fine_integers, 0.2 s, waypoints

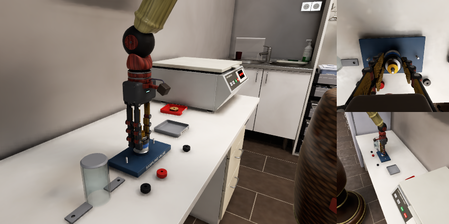R 457 -423 818, 0 -1 -100, -81 -59 0, 42. Base. Camera 620 134 1112, -39 -86 -34, -91 40 2
45733,-42273,81754,27992,-14164,48,4221,0,0,0

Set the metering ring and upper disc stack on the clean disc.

45775,-42228,81673,27986,-14154,16,5338,-2,-1,-2
